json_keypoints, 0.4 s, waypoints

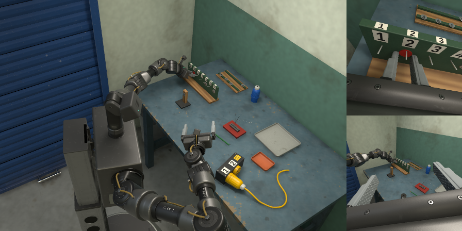R 400 -19 448, 34 94 -7, 90 -30 30, 110. L 603 817 71, 76 29 -58, 36 -93 0, 24. Base. Camera 43 -1031 1531, 17 70 -69, 98 -21 3
{"right": {"points": [360.0, -131.9, 456.9, 341.7, 0.3, 428.6, 459.2, -38.8, 468.2]}, "left": {"points": [511.7, 781.9, 140.0, 611.1, 796.3, 70.7, 595.4, 837.5, 70.8]}, "base": [0.0, 0.0, 0.000]}

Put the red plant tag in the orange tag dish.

{"right": {"points": [360.1, -131.8, 456.9, 341.8, 0.4, 428.5, 459.3, -38.8, 468.2]}, "left": {"points": [470.4, 765.1, 164.1, 569.1, 781.7, 95.0, 554.8, 819.0, 95.1]}}
